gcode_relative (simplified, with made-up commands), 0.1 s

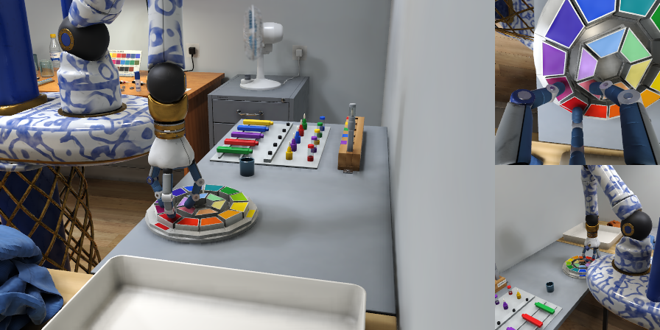R 336 -183 825, -1 0 -100, 94 -33 -1, 43, tips 0 -30 147, 25 14 146, -26 15 146. Base. Camera 716 -1038 1253, -24 91 -35, 97 25 -1

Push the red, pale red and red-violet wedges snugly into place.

G91 G1 X0.0 Y0.3 Z-4.7 A0.0 B0.0 C0.0 S43.7
